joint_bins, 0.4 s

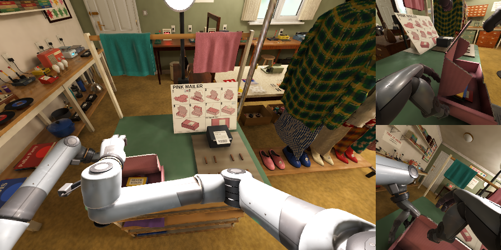R joints 49 0 -74 101 -14 -93 82, 454 223 1027, 39 15 -91, 90 14 41, 59, tips 17 9 123, 27 84 125, 6 85 124, -16 84 121. L joints 12 47 -10 89 96 -81 -28, 487 267 857, -42 -39 -82, -67 74 -1, 40, tips 17 -8 124, 27 -85 125, 6 -44 75, -13 -40 67. Torso joints 693. Base. Head -6 43. Camera 133 -8 1453, 73 -7 -68, -10 -100 0

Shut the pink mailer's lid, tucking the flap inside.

138 127 145 124 140 130 116 157 128 128 128 128 128 128 128 128 128 128 128 128 128 128 128 128 128 128 128 105 128 128 128 128 128 128 128 128 128 128 128 128 128 128 128 128 128 128
